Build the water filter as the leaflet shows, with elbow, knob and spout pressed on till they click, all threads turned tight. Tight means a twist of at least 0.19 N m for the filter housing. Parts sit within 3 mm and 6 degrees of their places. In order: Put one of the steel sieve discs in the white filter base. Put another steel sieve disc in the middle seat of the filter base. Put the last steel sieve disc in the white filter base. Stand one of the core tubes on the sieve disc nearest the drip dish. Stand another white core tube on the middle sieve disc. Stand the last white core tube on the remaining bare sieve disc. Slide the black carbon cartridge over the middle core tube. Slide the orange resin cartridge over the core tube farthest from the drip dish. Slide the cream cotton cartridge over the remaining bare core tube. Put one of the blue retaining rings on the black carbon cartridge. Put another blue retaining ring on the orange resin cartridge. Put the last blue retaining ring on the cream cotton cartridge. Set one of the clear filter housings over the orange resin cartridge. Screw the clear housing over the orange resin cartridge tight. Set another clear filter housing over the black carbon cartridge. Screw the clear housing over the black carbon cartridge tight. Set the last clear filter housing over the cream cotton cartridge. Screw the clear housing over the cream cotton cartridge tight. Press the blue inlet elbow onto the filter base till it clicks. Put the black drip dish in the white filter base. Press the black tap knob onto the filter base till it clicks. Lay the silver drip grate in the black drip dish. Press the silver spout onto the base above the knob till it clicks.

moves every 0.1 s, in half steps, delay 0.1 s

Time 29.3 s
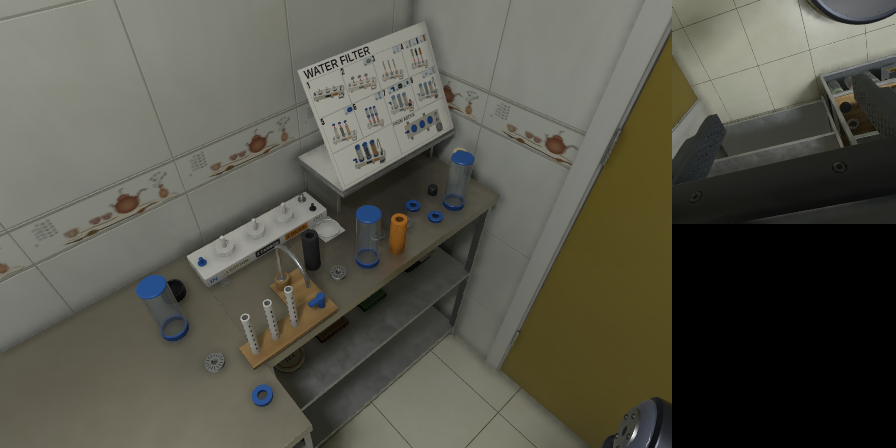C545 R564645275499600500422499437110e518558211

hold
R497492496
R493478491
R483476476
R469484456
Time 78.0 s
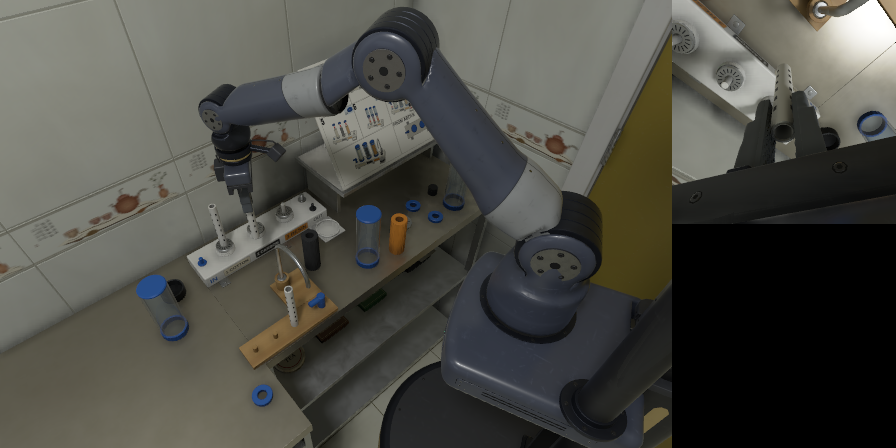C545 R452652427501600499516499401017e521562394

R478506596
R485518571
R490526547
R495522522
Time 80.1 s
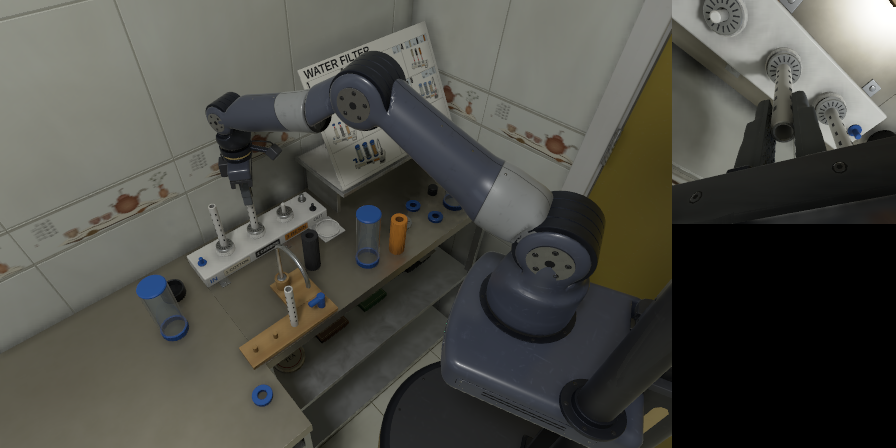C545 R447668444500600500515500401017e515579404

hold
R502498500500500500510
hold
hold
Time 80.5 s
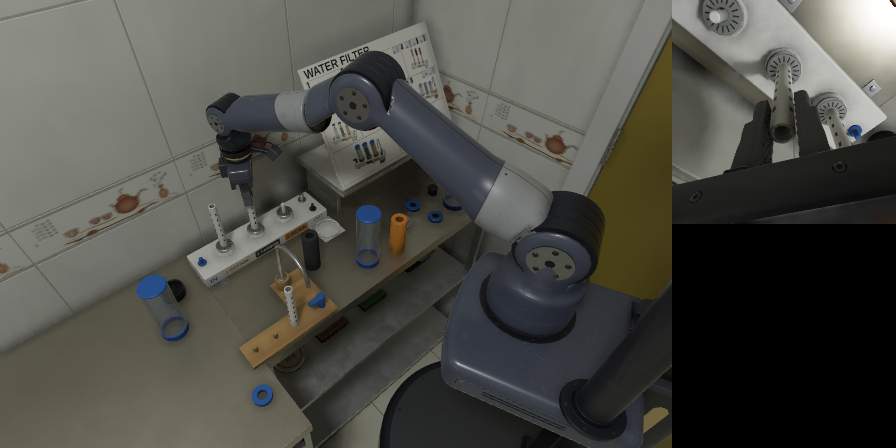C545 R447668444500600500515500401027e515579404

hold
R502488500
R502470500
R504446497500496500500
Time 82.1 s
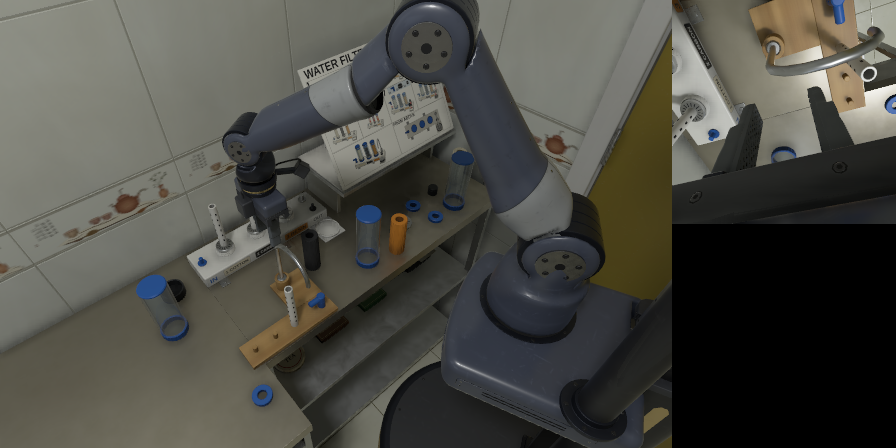C545 R467655398500600500564501423042e532547380

R538536416498472500500
R530540433500476500500
R521540458500482500500
R513532479498488500500
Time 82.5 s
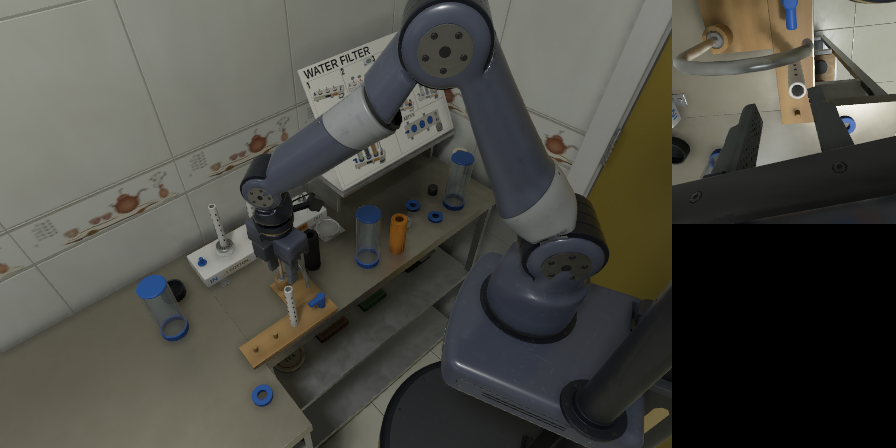C545 R475664382500600501577501437042e533545372

R505522493498492500500
R502510500500496500500
hold
R502500500
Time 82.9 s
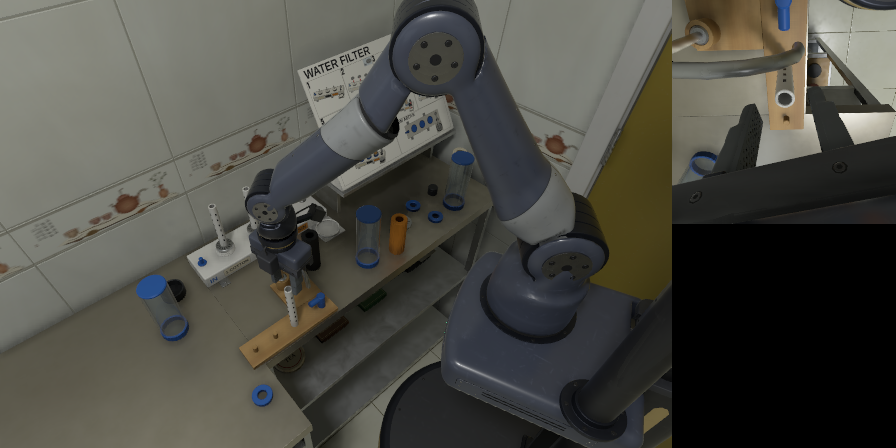C545 R476668380500600500581500441042e531546371

hold
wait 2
R502512500
R502528500
R502542500
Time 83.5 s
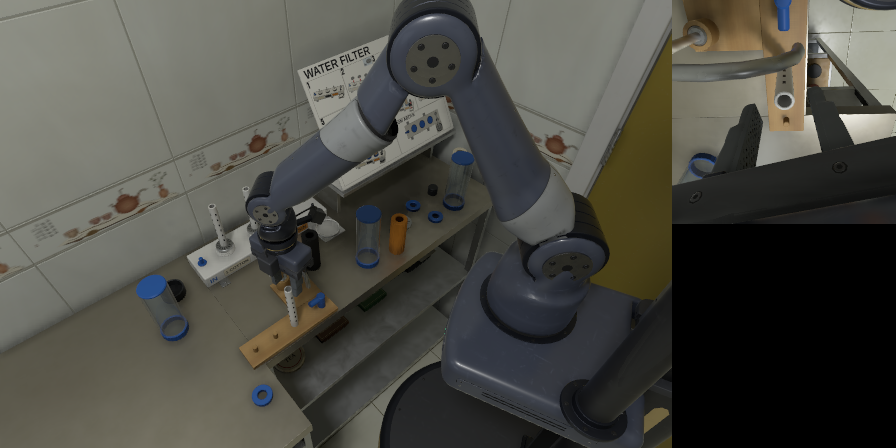C545 R475671380500600500581500441042e529548372

R504544500
R504538500
R502526500
R502512500
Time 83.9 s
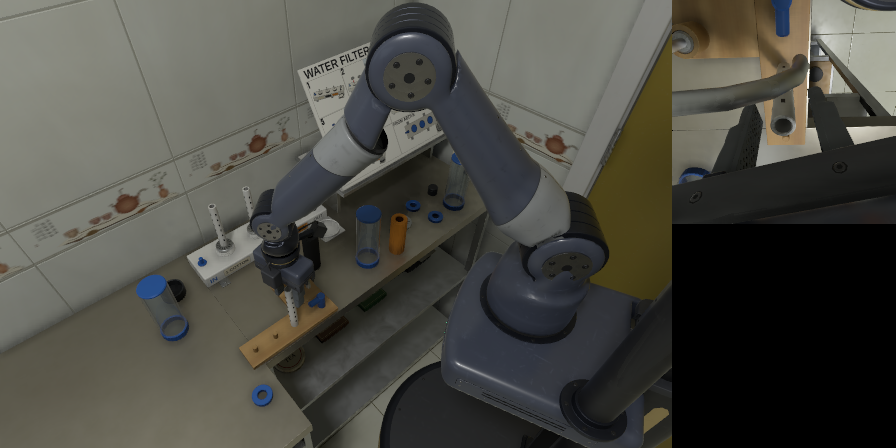C545 R476680380500600500581500441042e524552372

R502502500
hold
R502498500500500500465
hold
hold
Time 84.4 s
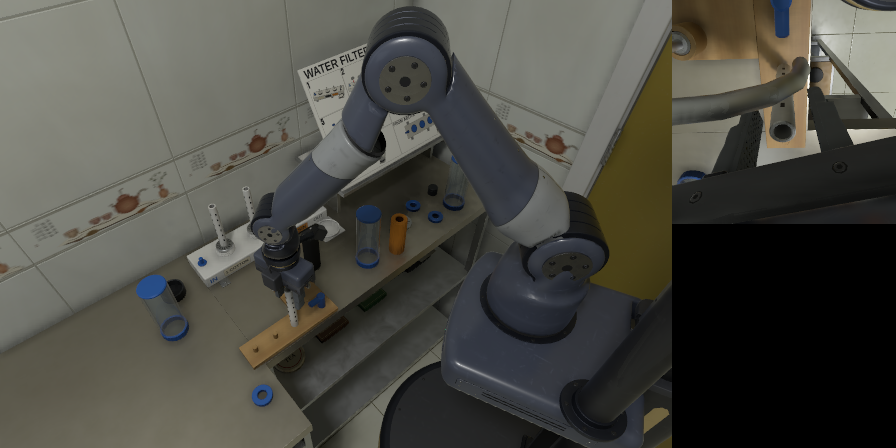C545 R476680380500600500581500441036e523553372

hold
hold
hold
hold
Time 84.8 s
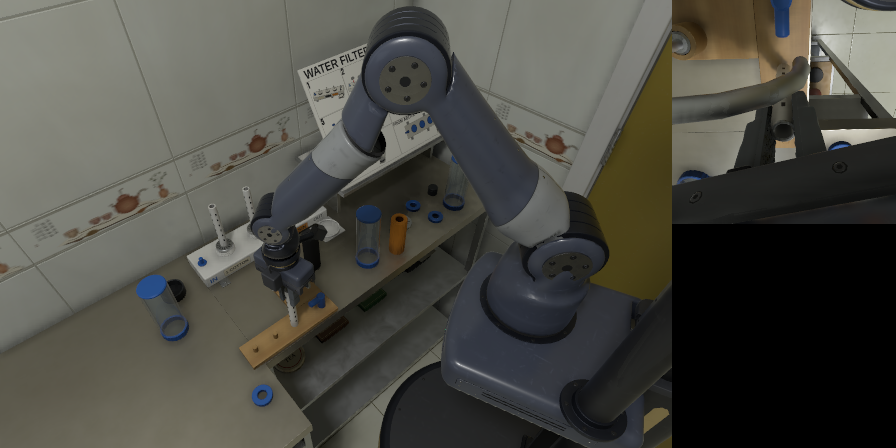C545 R476680380500600500581500441016e523553372

hold
R502490500
R502472500
R502452500500502500500
R502438502500508500500
R497424506500516500500
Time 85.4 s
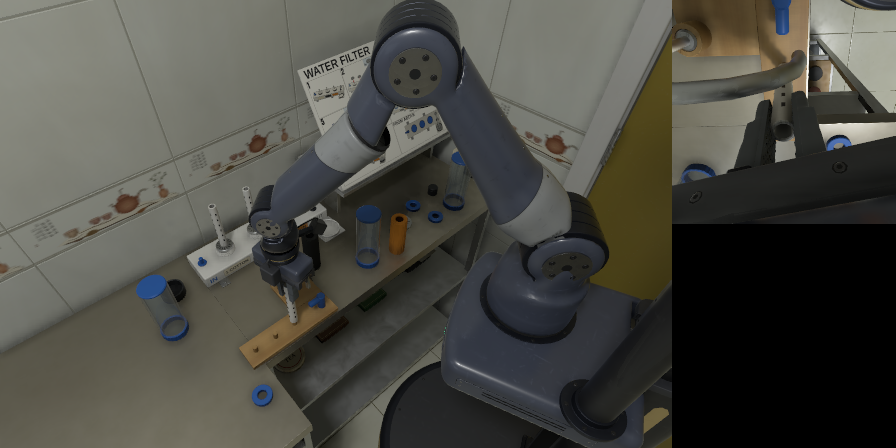C545 R476674380500600500580500440016e527550372

R493408511500528500500
R487404521500536500500
R480406532500538500500
R470412545500538500500
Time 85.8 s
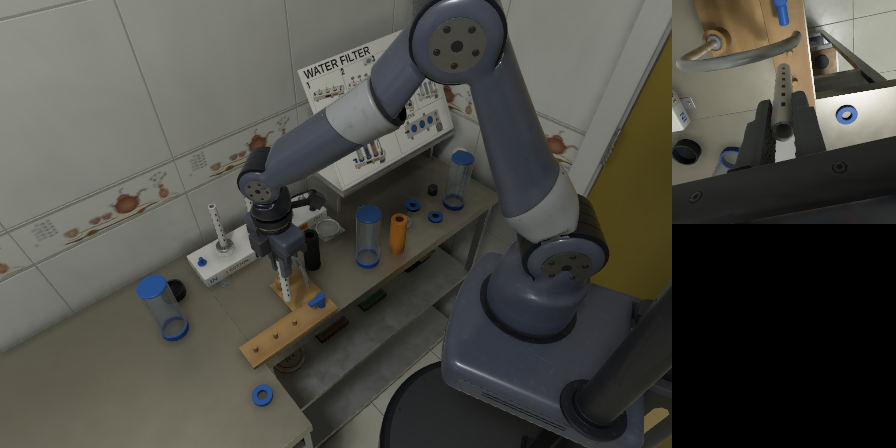C545 R473653383500600500565500424016e538541372

R463422554500536500500
R460432566500536500500
R457442573500538500500
R458454580500538502500
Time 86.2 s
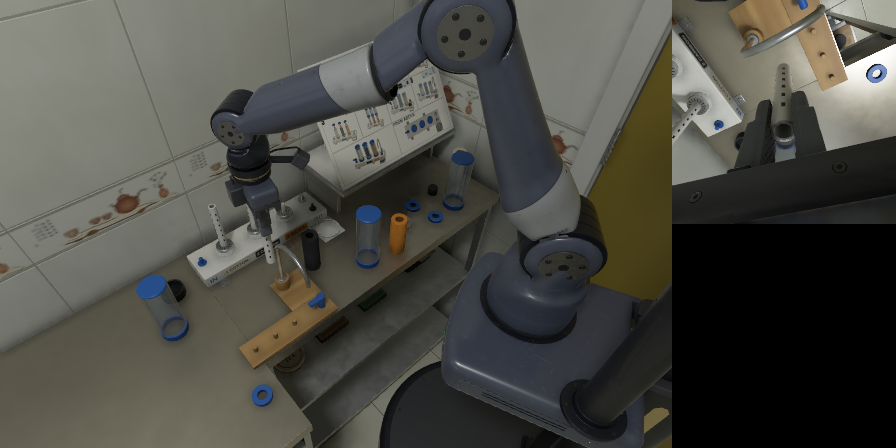C545 R465637396500600500541500409016e537543376

R459462586500538502500
R463470588500536500500
R467476593500536500500
R474482596500536500500
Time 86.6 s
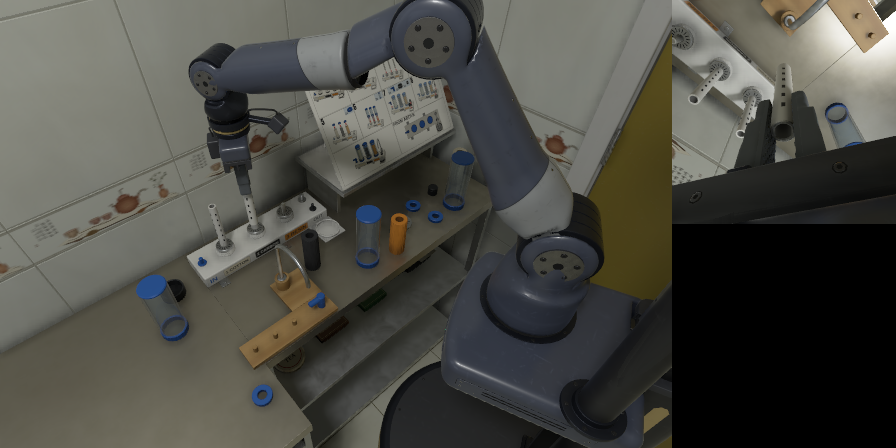C545 R456629415500600500513500401016e530550386

R482488599502536500500
R492494602502538502500
R504502601500538502500
R518512599500538500500
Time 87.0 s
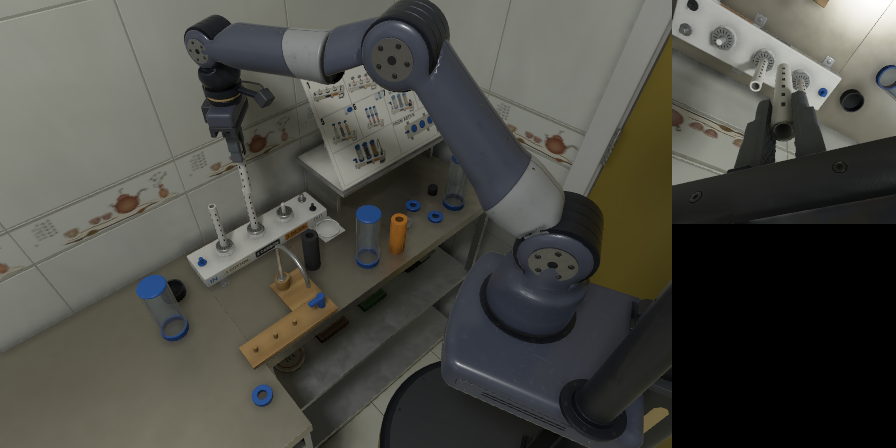C545 R452627437500600500484500401016e525560398

R533524591502536500500
R547540576502536500500
R554558557500536500500
R544574536500534500500
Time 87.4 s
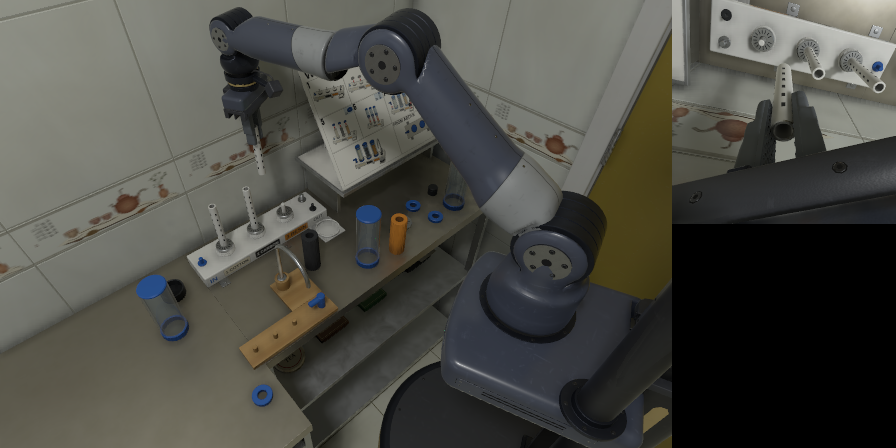C545 R458632454500600500461500408016e526564405

R528588518500530500500
R513584506502520500500
R506566501502510500500
R504546498
